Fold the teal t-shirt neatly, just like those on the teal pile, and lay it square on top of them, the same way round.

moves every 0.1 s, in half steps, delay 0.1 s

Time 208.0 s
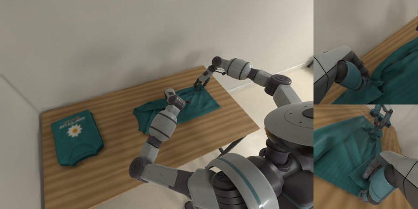C554 R608769492501600500409501459036t521530653i530587654m506586654e701689425 L535755443493597525527526407000t520447653i530435655m506437653e491740308

L500496500498512501500t501519500i500483500m499482502
Rt500503500m500499500 L500494500498520501500t500527501i501479501m500478502
Rt500499501i500499500 L500492500498528501500i500479501m500484501
Rt499497501 L500492500498534501500m500489499
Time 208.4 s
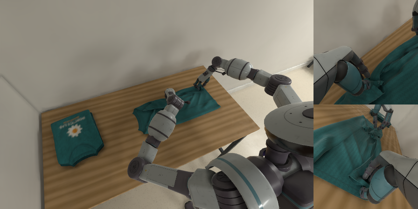C554 R608769492501600500409501459026t522538651i530585654m506586654e701689425 L535754443494597525519525405017t521460652i530423655m505422655e489738307

R500504500 L500490500498536501500m500495500
L503492500497538500500t501501500
Rt500498500i500500501 L502490499497538500500m500499500e464454494
L504492499497538500500t501499500i500501500
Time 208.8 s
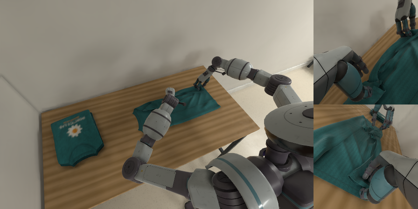C554 R608769492501600500409501459029t522536652i530585654m506585654e701689425 L535752443499597524495524403041t521473653i530411655m506412655e482731305

Ri500501500 L504490499497538500500
Ri500501500 L506496498497540500500
Rt500499501 L506494498497540500500
L507496496497538500500
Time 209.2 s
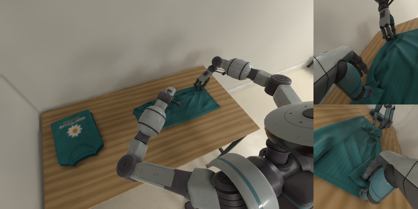C554 R608769492501600500409501459031t522534652i530585654m506585654e701689425 L536751442504597522469522408040t521472653i530412655m506412654e477723305

L507496496496538501500
L506500498496538501500
L507502499497538500500
L507506499497538500500
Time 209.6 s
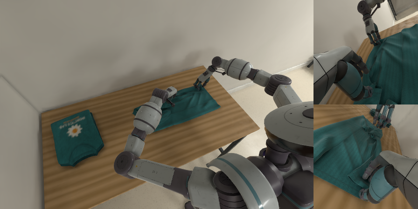C554 R608769492501600500409501459031t521533653i530585654m506585654e701689425 L538750441508598519445520419040t521472653i530412655m506412654e474717308

L507508499496538501500
L506508500496538501500
L506510500496538501500
L503510500497538503500e513492536
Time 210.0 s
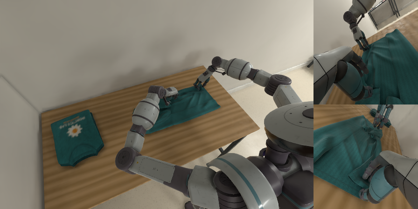C554 R608769492501600500409501459031t521533653i530585654m506585654e701689425 L540751441512598515425518436040t521472653i530412655m506412654e476716314

L503510500497538503500e514490541
L501510502497538503500
L504512502496538501500
L503508503496536501500
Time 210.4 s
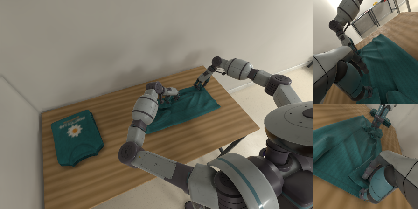C554 R608769492501600500409501459031t521533653i530585654m506585654e701689425 L540753440514599510410517459040t521472653i530412655m506412654e479715321

L501510502496536501500
L500512503495538504500
L500512503495536504500
L500510503497530503500
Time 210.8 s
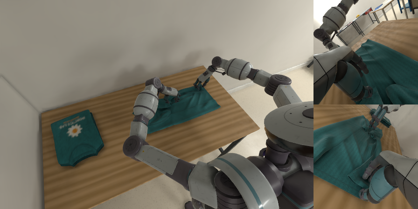C554 R608769492501600500409501459031t521533653i530585654m506585654e701689425 L541755440515599504403515484040t521472653i530412655m506412654e484714330

L500510500497522503500
L501506502
L501504502498504501500
hold
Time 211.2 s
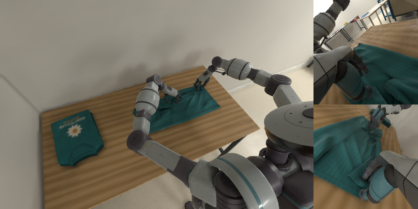C554 R608769492501600500409501459031t521533653i530585654m506585654e701689425 L541757440514599501401514500040t521472653i530412655m506412654e488713336

hold
hold
L494504500
L490506498
L489514496
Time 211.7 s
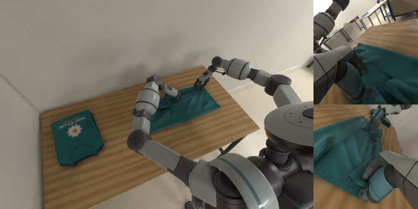C554 R608769492501600500409501459031t521533653i530585654m506585654e701689425 L541757440514599500401514500040t521472653i530412655m506412654e488713336

L490520498
L494524500498500501500e499500498
L496524501
L496524501
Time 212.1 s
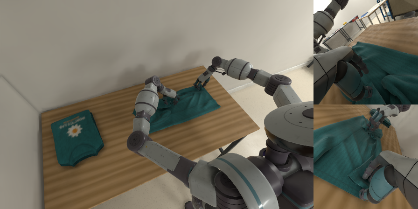C554 R608769492501600500409501459031t521533653i530585654m506585654e701689425 L539761440514599500401514500040t521472653i530412655m506412654e488714335

L497526500
L500520500
L501514502
L501508502
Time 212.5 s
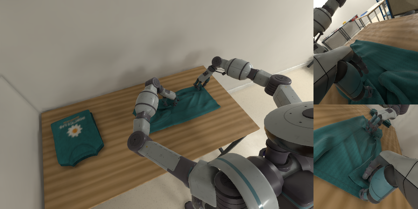C554 R608769492501600500409501459031t521533653i530585654m506585654e701689425 L538766440514599500401514500040t521472653i530412655m506412654e488715335

hold
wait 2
L500502500
L500506500
L500508500
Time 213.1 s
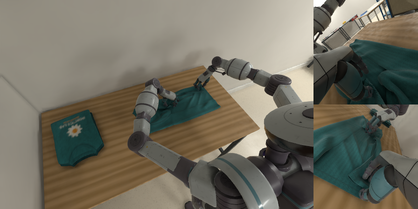C554 R608769492501600500409501459031t521533653i530585654m506585654e701689425 L538767440513599500401513500040t521472653i530412655m506412654e489716335

L501508502
hold
hold
L500504500
hold
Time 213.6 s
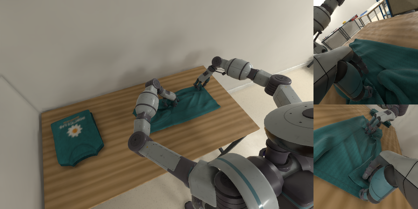C554 R608769492501600500409501459031t521533653i530585654m506585654e701689425 L539768440513599500401513500040t521472653i530412655m506412654e489716335

L500502500
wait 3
L498504501500502500500t500497500i500505500m500503500
L497504500500508503500t500495500i500506500m500505500
L496504498500512503500i500507499
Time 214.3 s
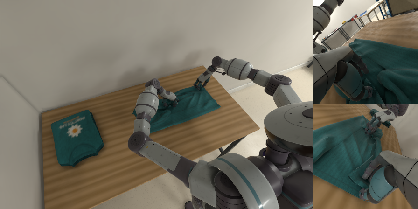C554 R608769492501600500409501459031t521533653i530585654m506585654e701689425 L538768440513599500401513500039t521472653i530413655m506412654e489716335

L496504498500512503500t500496500i500507499m500505500
L493504498501512504500t500496500i500506500m500505500
L492502499500512506500t500496500m500505500
L493502501500510503500t500496500i500504500m500505500
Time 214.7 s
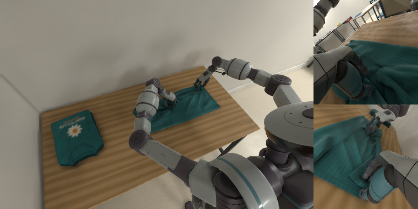C554 R608769492501600500409501459031t521533653i530585654m506585654e701689425 L537768439511599500401511509026t521466653i530422654m506419654e490715337

L493502501t500496500i500506500m500505500
L493504501t500496500m500505500
L491502502t500496500i500505500m500505500
L494502502t500496500i500506500m500505500
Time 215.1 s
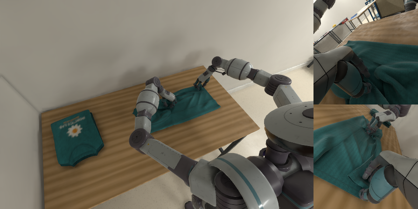C554 R608769492501600500409501459031t521533653i530585654m506585654e701689425 L536769439509600499401509513014t521461653i530427655m506425654e490714339

L494502502t500497500i500506500m500505500
L493504501t500497500i500506500m500505500
L491504502t500496500i500506499m500505500
Li500506499m500505500
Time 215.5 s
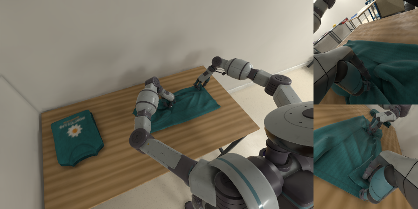C554 R608769492501600500409501459031t521533653i530585654m506585654e701689425 L534769439509600499401509513003t522456653i530434655m506431655e490714339

Lt500497501m500505500
L498502501t500496500m500506499
Lt500495500
Lt500493499m500504499
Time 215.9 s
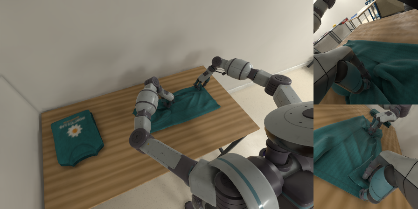C554 R608769492501600500409501459031t521533653i530585654m506585654e701689425 L534769439509600499401509513000t521454654i530436655m505435655e490714339

Lt501492498i499507498
Lt502479492i499516494m501508496
Lt504467485i498524489m502512493
Lt505464484i498524489m502513493
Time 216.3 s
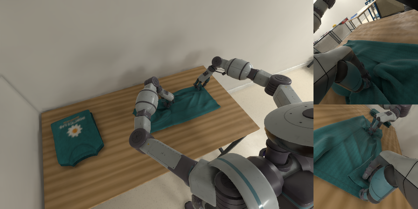C554 R608769492501600500409501459031t521533653i530585654m506585654e701689425 L534769439509600499401509513000t521450653i531441654m505437655e490714339

hold
L500498500
L498492501
L497484503
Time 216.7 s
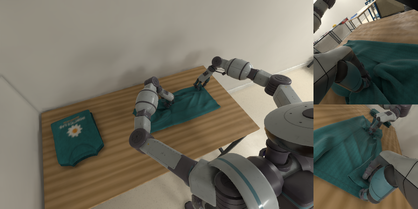C554 R608769492501600500409501459031t521533653i530585654m506585654e701689425 L534768439509600499401509513000t520450653i530440654m508436655e490714339

L496476501
L496472501
L496472501
L496474501
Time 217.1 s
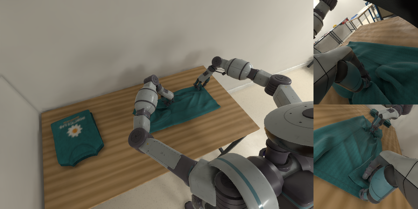C554 R608769492501600500409501459031t521533653i530585654m506585654e701689425 L533764439509600499401509513000t520450653i530440654m508437655e489712339

L496474501
L497478500
L498484501
L498492501
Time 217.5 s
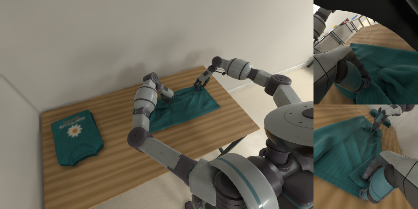C554 R608769492501600500409501459031t521533653i530585654m506585654e701689425 L532758439509600499401509513000t519450653i530440654m508437655e488710339

hold
hold
hold
L498494501498500501500
L497486500500500503500
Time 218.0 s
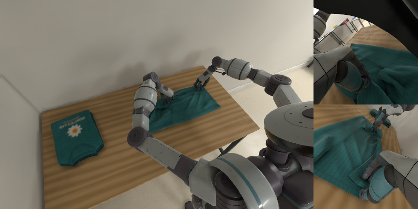C554 R608769492501600500409501459031t521533653i530585654m506585654e701689425 L532758440509600499401509513000t519450653i530441654m508437655e488710339

L493474501
L488466502500500503500
L481458506500500503500e490470506
L478456508500498503500
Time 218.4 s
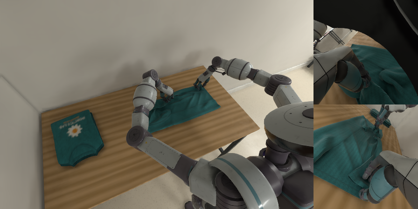C554 R608769492501600500409501459031t521533653i530585654m506585654e701689425 L530752440507600499401507513000t519450653i530441654m508437655e487708340

L472456511500498503500
L471460512500500503500
L468462514501500504500
L469462516501498504500
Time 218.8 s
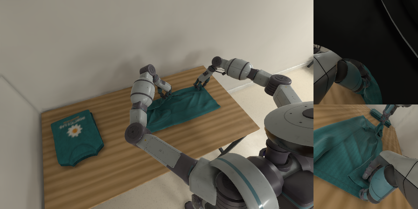C554 R608769492501600500409501459031t521533653i530585654m506585654e701689425 L524743442505600499401506512000t519450653i530441654m508437655e486702341

L467464517500498506500
L466464519
L466466519501500504500
L465468517501498504500
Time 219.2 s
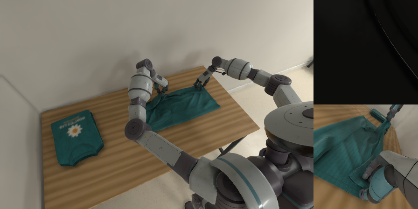C554 R608769492501600500409501459031t521533653i530585654m506585654e701689425 L517736445503600499401503512000t519450653i530441654m508437655e486696344

L466470516
L469474516498498504500
L478480514
L485488510500500503500
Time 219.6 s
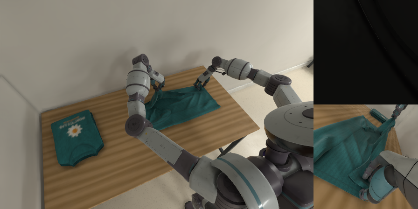C554 R608769492501600500409501459031t521533653i530585654m506585654e701689425 L510730449501600499401501510000t519450653i530441654m508438655e487691347

hold
hold
hold
L498500501
hold
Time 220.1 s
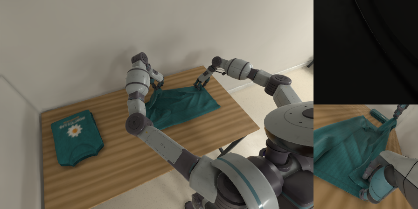C554 R608769492501600500409501459031t521533653i530585654m506585654e701689425 L509729450500600500401500510000t519450653i530441654m508438655e487689349

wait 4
L500500494
L501498489500502500500e488498486
L502496480500502497500e484500482
L501496473500504497500
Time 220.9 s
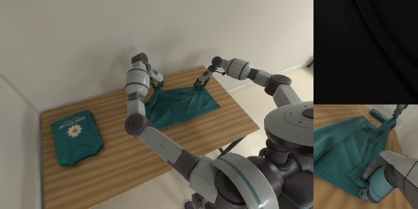C554 R608769492501600500409500459031t521533653i530585654m506585654e701689425 L509728448500600500401500511000t519450653i530441654m508438655e486689348

L503500463499504496500
L503502458499506496500
L505504454498506494500
L507508452498506494500
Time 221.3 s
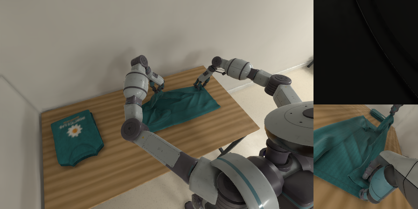C554 R608769492501600500409500459031t521533653i530585654m506585654e701688425 L510728440502600500401502515000t519450653i530441654m508438655e482691342

L508514454498506494500
L509518455498506494500
L509522458498506494500e483518465
L510524460498506494500e484516466
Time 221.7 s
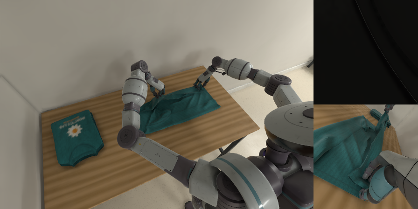C554 R608769492501600500409500459031t521533653i530585654m506585654e701689425 L512731431506600499402506519000t519450653i530441654m508438655e478696334

L509526461498506494500e487518466
L512528461499506493500e490522469
L511532464498506494500
L510534465498506494500
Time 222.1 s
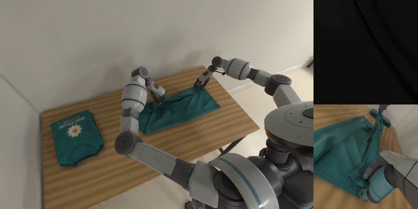C554 R608769492501600500409500459031t521533653i530585654m506585654e701689425 L514736422509600498403510523000t519449653i530441654m508438655e475700327

L511536470498506494500
L511536470498506494500t507467485
L511538472498506494500
L509538474499506496500
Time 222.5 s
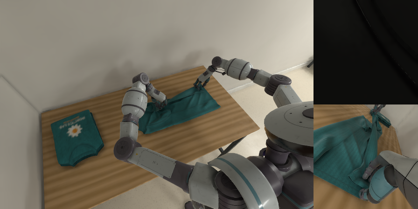C554 R608769492501600500409500459031t521533653i530585654m506585654e701689425 L517743416513599496405514527000t519449653i530441654m508438655e474705322

L509536479499504496500
L505528485499504496500
L504522489
L502514493
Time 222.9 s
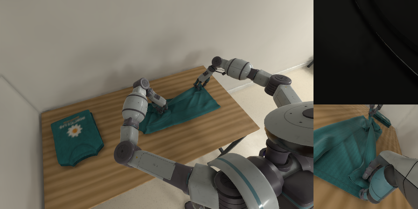C554 R608769492501600500409500459031t521533653i530585654m506585654e701689425 L518750412516599495406517530000t519449653i530441654m508438655e474709318

L502508496
hold
hold
hold
L501496507
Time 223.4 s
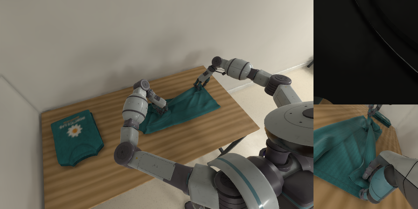C554 R608769492501600500409500459031t521533653i530585654m506585654e701689425 L519751411516599495406517530000t519449653i530441654m508438655e474710317

L502490514500498500500e499490511
L505480525500494503500
L506474532500490503500
L505466543501488504500
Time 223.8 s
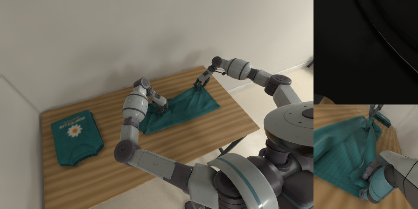C554 R608769492501600500409501459031t521533653i530585654m506585654e701689425 L519748414515599495405516527000t519449653i530441654m508438655e474708319

L502464548501486504500
L497460555502486506500
L497462555501486504500
L494466558500484506500
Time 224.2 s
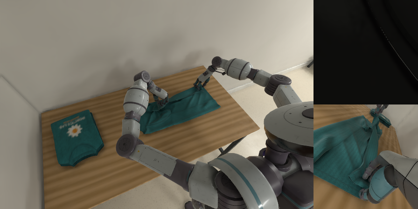C554 R608769492501600500409501459031t521533653i530585654m506585654e701689425 L519741424512599497402513518000t519449653i530441654m508438655e476705326

L493468559501484507500e513470539
L490468559502486506500e513468539
L487470559502486506500e515470540
L485474560502486506500e518474540
